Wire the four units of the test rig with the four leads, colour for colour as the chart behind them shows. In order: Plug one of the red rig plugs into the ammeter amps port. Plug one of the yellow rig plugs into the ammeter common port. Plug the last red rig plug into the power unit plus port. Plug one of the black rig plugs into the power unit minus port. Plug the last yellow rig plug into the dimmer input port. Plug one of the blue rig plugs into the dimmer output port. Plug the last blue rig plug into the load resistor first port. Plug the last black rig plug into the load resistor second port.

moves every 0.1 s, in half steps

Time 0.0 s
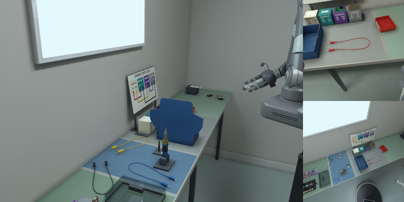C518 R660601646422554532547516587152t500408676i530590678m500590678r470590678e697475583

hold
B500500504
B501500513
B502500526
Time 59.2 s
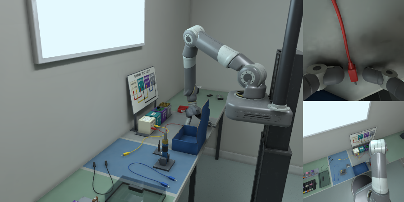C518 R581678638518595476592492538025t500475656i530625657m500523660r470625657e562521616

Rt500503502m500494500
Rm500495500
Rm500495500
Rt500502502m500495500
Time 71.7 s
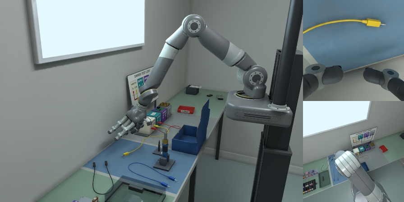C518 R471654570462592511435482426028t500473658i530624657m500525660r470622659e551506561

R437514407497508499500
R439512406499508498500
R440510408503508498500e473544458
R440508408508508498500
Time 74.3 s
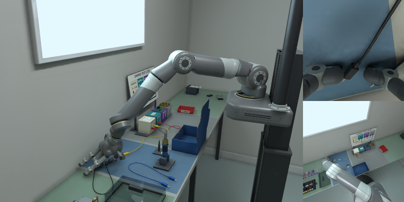C518 R445678532468592524426491434027t500474656i530624657m500524660r470622659e536546537

Rt500503502
Rt500502502m500495500
Rt500502502m500495500
Rt500497502m500495500
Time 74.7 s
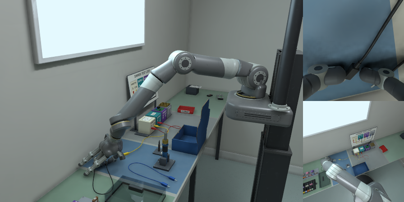C518 R446678532468592524426491434018t500477656i530624657m500518660r470624657e536546536

Rm500495500
Rm500495500
Rm500495500
Rm500495500
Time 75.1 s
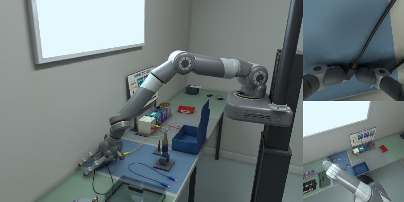C518 R445678532468592524426491434013t500476656i530624657m500512660r470624657e536547536

Rm500495500
R502510499t500504501i500499501m500495497r500499501
Rt500513496i500495504m500482488r500494505
Rt500521490i500493506m500472477r500493506
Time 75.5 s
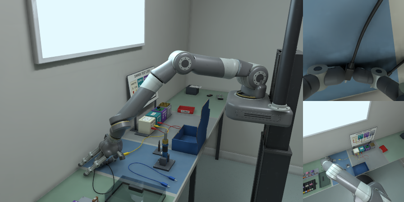C518 R445678532468592524426491434007t500477656i530623658m500508659r470623658e536547536

R499500498t500522488i500492506m500470475r500492506
R499484498t500523489i500492506m500468475r500492506
R500470500t500522488i500492506m500467474r500492506
R500462500t500521488i500492505m500468475r500492505
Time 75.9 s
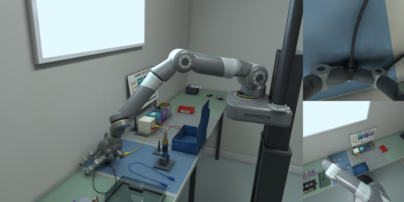C518 R445675532468592523426491434005t500480656i530614665m500509660r470614665e537544537

R500470500t500517490i500492505m500471478r500492505
R500488500t500514492i500492505m500476483r500492505
Rt500511494i500492505m500480487r500492505
Rt500509495i500492505m500483489r500492505
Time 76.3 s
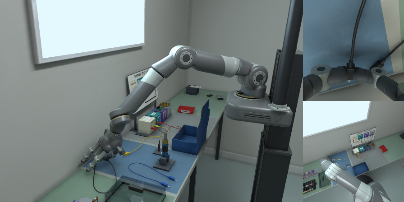C518 R445671532468592523426491434005t500480657i530605671m500508660r470604671e537541537

Ri500491504r500491504
R502488503t500510495i500491504r500493503
R505468509498498501500
R510446517495498503500i500497502r500497501
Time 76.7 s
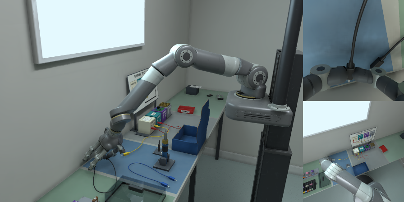C518 R446668533467592523426490434005t500480657i530595675m500508660r470596676e538537538

R515428531493496504500
R519416542491496505500t500511494m500481488r500499501
R523410549489496504500t500514493m500478485
R527410556489494504500t500516491m500475482
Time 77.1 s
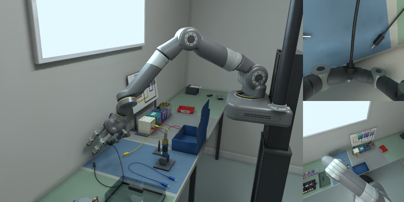C518 R450651541463591516429483432005t500480657i530594677m500508660r470594676e544518547

R529412559490494503500t500518489m500472479
R532416560490496503500t500520488m500469476
R532420564493496504500t500522486m500466472
R534424568495496503500
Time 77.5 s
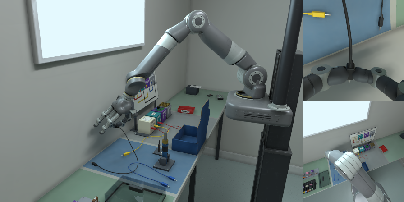C518 R456632554459591508432475431005t500480657i530594677m500508660r470594677e555501562

R535426570496494500500
R537428573
R538430578500496500500
R539434577500496500500
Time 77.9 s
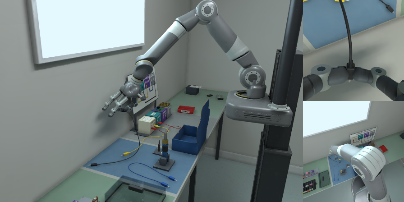C518 R465616570457590505435473429005t500480657i530594677m500508660r470594677e569490575

R539436577500496500500
R539438579500496500500
R543442579500496500500
R546446580500496500500
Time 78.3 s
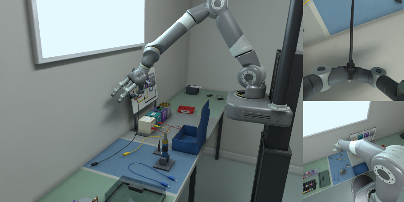C518 R474602586456590504438473427005t500480657i530594677m500508660r470594677e584482585

R549454578498496501500
R550462575497496502500
R550470568497496502500e558486520
R550474563494494501500e554490518
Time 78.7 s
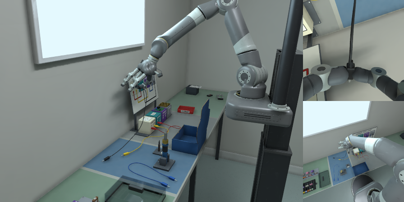C518 R485594603455589502440471425005t500480657i530594677m500508660r470594677e598478591

R550480559492494502500e554494527
R553488560493494504500e554498534
R554492559493494504500e555502535
R554496554491494505500e555508540
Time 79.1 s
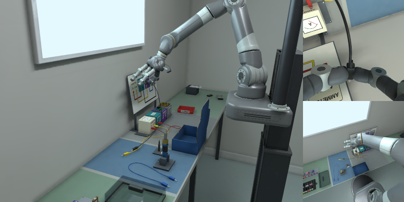C518 R496590615452588495445466424005t500480657i530594677m500508660r470594677e611477598

R557500551490494503500e557512543
R560504553489494504500e560516549
R566510559488494507500
R572518562486492508500
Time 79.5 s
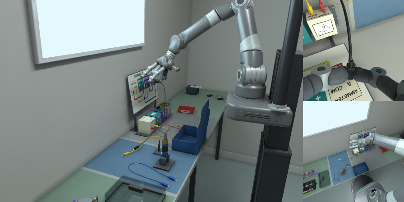C518 R509591627449585486450458424005t500480657i530594677m500508660r470594677e624481608

R577530562484490509500
R578540564484490509500
R573554559486492508500t500522485m500466473
R564568551486492508500
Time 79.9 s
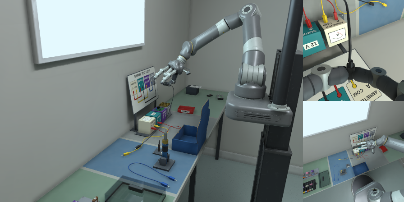C518 R526599640445579473459446427005t500480657i530594677m500508660r470594677e641493624

R552584542488494507500
R540594534490494506500
R527600524493496504500
R516604516496496505500
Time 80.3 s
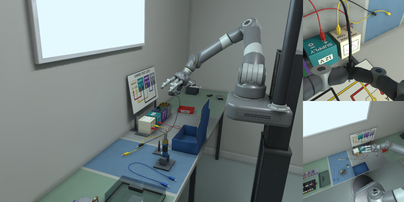C518 R535619648442573464465438430005t500480657i530594677m500508660r470594677e649512639

R508606509498498504500
R504608507497498502500
R497606506497498502500
R491606508498498504500
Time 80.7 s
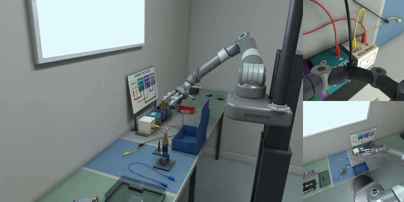C518 R536643650441570460469435431005t500480657i530594677m500508660r470594677e649533649

R484604512
R478598515498500501500
R474578515
R473554513
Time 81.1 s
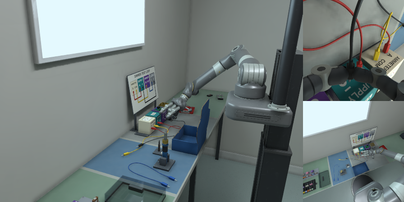C518 R531664652440568458471433432005t500480657i530594677m500508660r470594677e643552655

R482526508
R495508503t500521485m500468474
Rt500519487i500499500m500471478r500499500
Rt500516490i500496502m500475483r500496501
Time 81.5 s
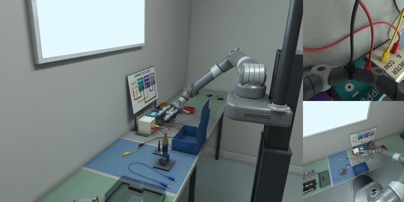C518 R529667654440569459471433432005t500480657i530594677m500508660r470594677e640555656

Rt500513492i500494502m500480487r500495502
R498500501t500510494i500496501m500484491
R489500504501502502500i500500499r500501500
R480500509502502503500i500504499
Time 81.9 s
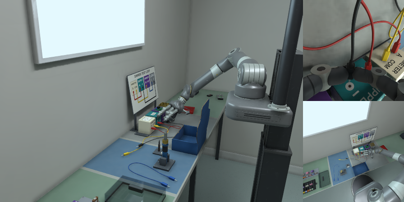C518 R528667654440568459471433432005t500480657i530589678m500509661r470590678e640555656

R478500510502502503500r500503498
R482498508
R487498505i500501499r500502499
R485500506t500513492i500501499m500480488r500502499
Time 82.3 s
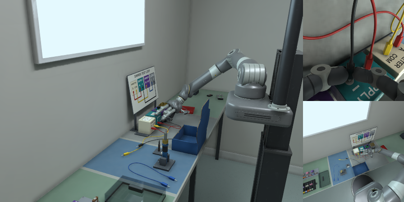C518 R524667656438568460471433431005t500480657i530593677m500509661r470593677e638557656

R485502506t500515491m500477485
R488500507t500517489m500474482r500501500
R490500506t500519487i500501500m500471478
R485500506t500521486m500468475
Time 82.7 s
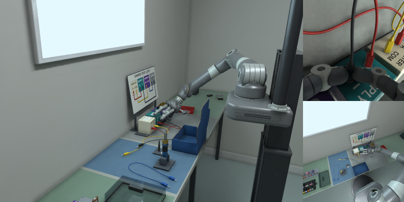C518 R523667656438568460471433431005t500480656i530594676m500509660r470595676e636557656

R483500507t500522485m500466473
R482500508
R483500507
R482500508t500521487m500466471
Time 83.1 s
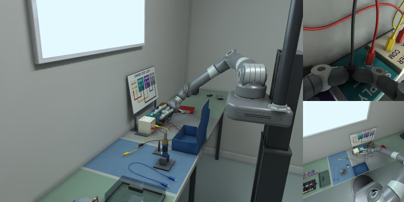C518 R522667657438568460471433431005t500481656i530595676m500509660r470595676e635558656

R478500510
R474500510
hold
hold
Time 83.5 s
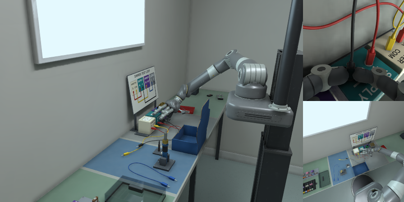C518 R521667657438568460471433432005t500481656i530595676m500509660r470595676e634558656

R489500504
R500500500e500494500
R502500499
R501500497
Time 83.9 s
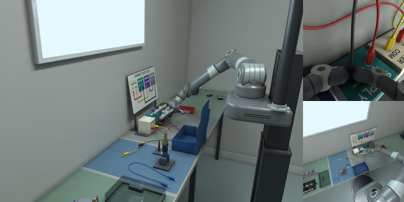C518 R522667657438568461471433431005t500481656i530595676m500509660r470595676e635557656

hold
hold
Rt500511494m500480487
Rt500499500m500499500
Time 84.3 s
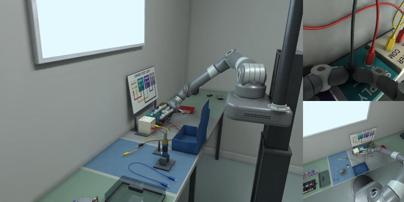C518 R522667657438568461471433431005t500480656i530595676m500509660r470595676e635557656

Rt500498500m500501500
Rt500497500m500503500
Rt500497500m500503500
R500502500t500493501i500509496m500512500r500509496
Rt500491502i500517491m500513500r500517491
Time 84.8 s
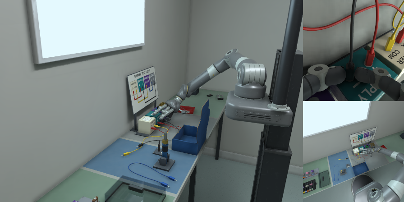C518 R522667657438568460471433431014t500476657i530596676m500513661r470596676e635557656

Rt500494501i500519489m500510499r500517490
Rt500500501i500516490r500516490
Rt500504500i500513490m500501500r500514490
Ri500511491r500512491
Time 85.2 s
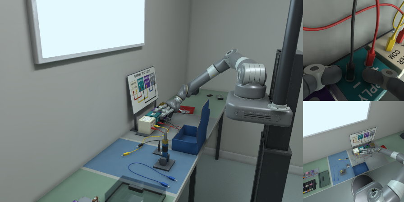C518 R522667657438568460471433431028t500472658i530617664m500523660r470617663e635557656

Rt500503500
Rr500504496
Ri500502498
hold
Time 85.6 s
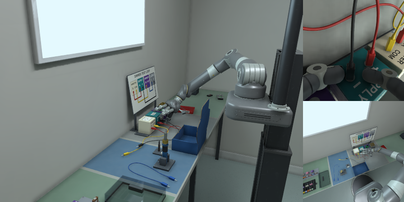C518 R522667657438568460471433431025t500475658i530624658m500523660r470624658e635557656

hold
hold
R501500497
hold
hold
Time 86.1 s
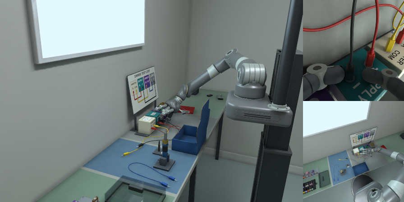C518 R522667657438568460471433431025t500475658i530624657m500523660r470624657e635557656

hold
R510482501t500499500m500501500
R521462500504498500500
R520444482512496498500
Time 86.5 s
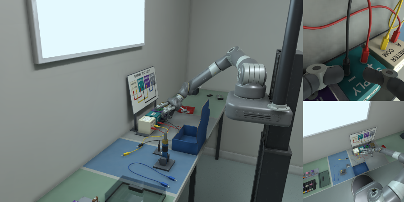C518 R525662657439569462471435429026t500474658i530624657m500524660r470624657e637553656

R508438458519494496500
R489442433527490494500
R473454416531488494500
R462464409533486493500
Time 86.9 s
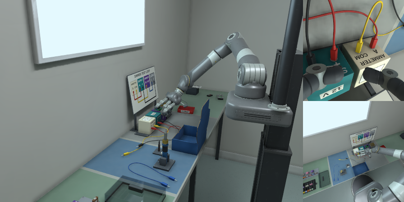C518 R522651641444578473475453416027t500474658i530624657m500524660r470624657e633531651

R457472409531486494500
R456478410528486493500
R453482414527484494500
R452488419523482496500
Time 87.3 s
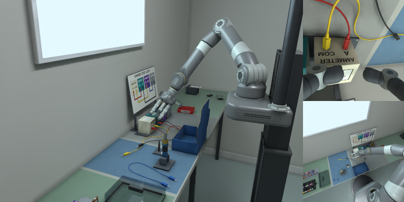C518 R512646622450585484484473405027t500474658i530624657m500524660r470624657e609511638

R452492424521482497500
R448496426520480498500
R442500423518476499500
R436506421515474498500
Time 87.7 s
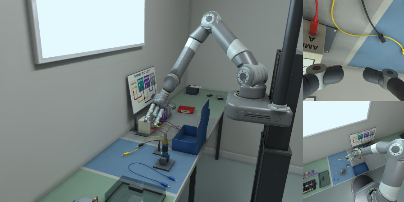C518 R500646606453587488500487401027t500474658i530624657m500524660r470624657e587502621

R435512422513474499500
R435514422512472500500
R436516421512470500500
R443518420510468497500
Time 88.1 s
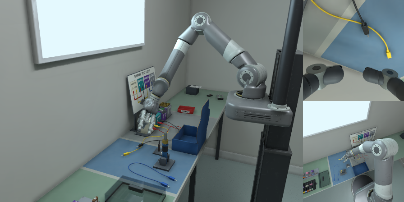C518 R486650588456589486522496403027t500474658i530624657m500524660r470624657e570504608

R447520415506466494500
R452520417503466494500
R459522420499466491500
R464530421499468489500e456552491
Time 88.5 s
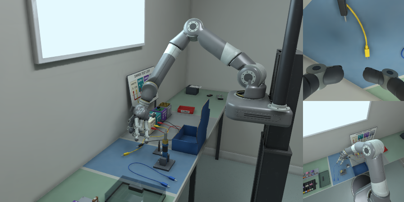C518 R476655570467592477546495412027t500474658i530624657m500524660r470624657e559513603

R468540424497468490500e453562490
R473544437496474493500
R484546463496484498500
R493534483497492499500
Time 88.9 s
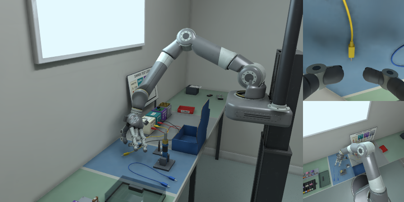C518 R471665558475592471560491421027t500474658i530624657m500524660r470624657e550526601

R499516494
hold
hold
hold
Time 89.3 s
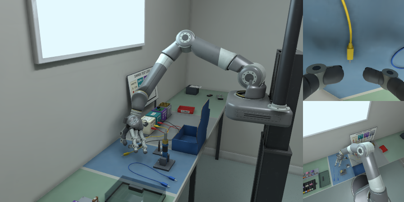C518 R471666558476592470561491421027t500474658i530624657m500524660r470624657e549528602

hold
R499526498
R496550498
R496552498
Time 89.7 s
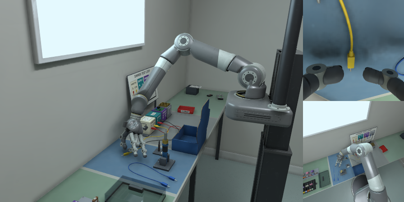C518 R471673557476592470561490421027t500474658i530624657m500524660r470624657e547532601

R500540500
R503530501
R500524500
R500514500
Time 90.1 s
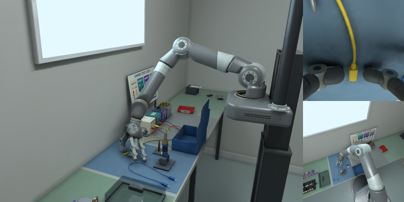C518 R470678558475592470560491421025t500475656i530624657m500524660r470624657e545537601

Rt500503502m500494500
Rt500503502
R502510496499500498500
R504510495t500502502m500494500
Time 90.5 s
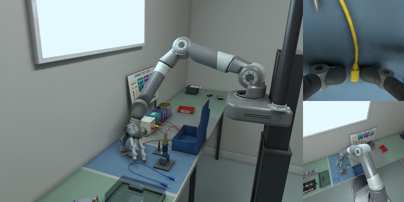C518 R470678558475592471561492421017t500478656i530624657m500519660r470624657e545537601

Rt500502502m500494500
Rt500497502
Rm500494500
Rm500494500
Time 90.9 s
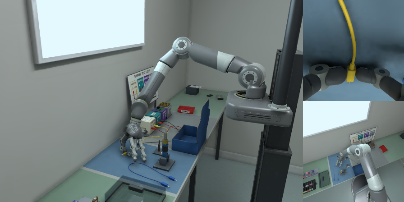C518 R470678558475592471561492421011t500477656i530624657m500512660r470624657e545537601

hold
Rt500503501i500499501m500494497r500499501
Rt500513496i500494505m500482488r500495505
Rt500521490i500493506m500471477r500493506
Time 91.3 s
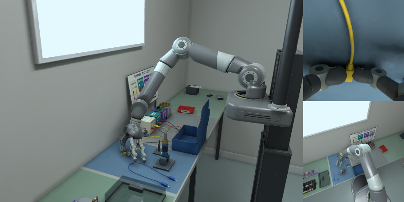C518 R470678558475592471561492421006t500479655i530622659m500508659r470623659e545537600

R504500495t500522488i500492506m500469473r500493506
R504484495t500523488i500492506m500467473r500492506
R500468500i500492506r500492506
R500462500t500519489i500492505m500469476r500492506
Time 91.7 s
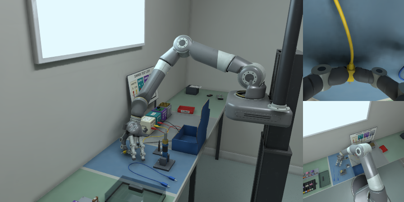C518 R470674557475592471560491421005t500481656i530613666m500509660r470613666e546535601

R502472499t500516492i500492505m500473480r500492505
R500488500t500512494i500492505m500477485r500492505
Rt500509496i500492505m500482489r500492505
Ri500492505m500482488r500492505
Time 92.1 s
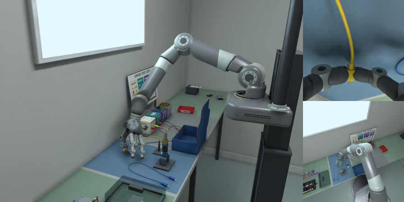C518 R471671557476592470560491421005t500481657i530604672m500509661r470604672e547532601

Ri500491504
R500488504504502500500t500510495i500491504r500497501
R501470513512506500500
R501460522519512501500t500511494m500480487
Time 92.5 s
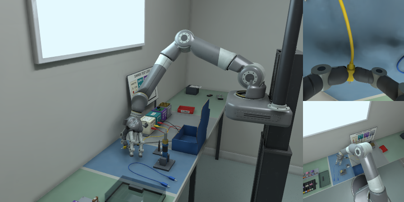C518 R471667560474594477558495419005t500481657i530595676m500509660r470599675e547527598

R502458531525516499500i500499501r500498501
R502460536530520499500t500513493m500477484r500496502
R502460540532522503500t500516491m500474481
R508458546529524506500t500518490m500471478
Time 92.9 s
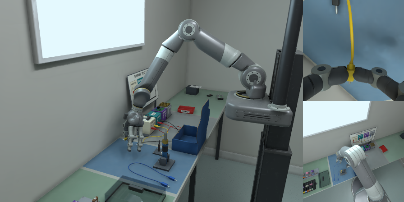C518 R471658568471596500545514412005t500481657i530594677m500509660r470596676e548513576

R517454557527528510500t500520488m500468475
R528452569518530515500t500522486m500465471r500499500
R540450574506528519500
R549452578497528523500r500499500
